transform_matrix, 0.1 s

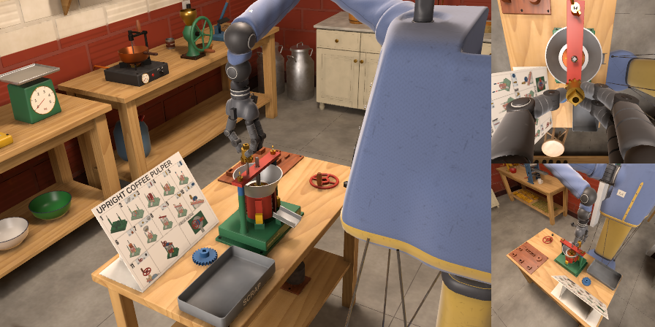R 598 -137 337, -1 -1 -100, -100 10 1, 20, tips 0 -21 176, 15 22 177, -15 21 177. Base. Camera -177 1094 1057, 47 -75 -47, -86 -50 -6
matrix: -0.097 -0.995 -0.007 0.598 -0.995 0.097 -0.009 -0.137 0.009 0.006 -1.000 0.337; gripper: 0.020; thumb: 0.000 -0.021 0.176; index: 0.015 0.022 0.177; middle: -0.015 0.021 0.177
base: 0.000 0.000 0.000

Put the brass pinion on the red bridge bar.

matrix: -0.097 -0.995 -0.007 0.598 -0.995 0.097 -0.008 -0.137 0.009 0.006 -1.000 0.317; gripper: 0.006; thumb: 0.000 -0.004 0.169; index: 0.015 0.007 0.172; middle: -0.015 0.010 0.173
